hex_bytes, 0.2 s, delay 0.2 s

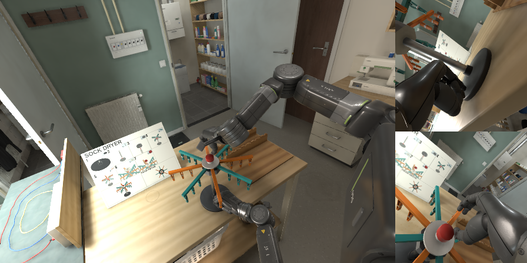R -22 482 572, -12 97 23, -44 -26 86, 39, tips 13 25 123, 24 79 125, 7 79 125, -10 40 66, -21 39 60. L -16 738 480, -65 74 19, 37 52 -77, 0, tips 21 -44 80, 17 -50 125, 6 -43 75, -10 -40 66, -22 -38 60. Base. Camera 758, -8 56 82, 99 15 0

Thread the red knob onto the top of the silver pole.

8417EB7F28008008006D98177E77FA8008008008008008008008008008008008007F7804801800800800FFF800800800800800800800800800800800800800800800800800800
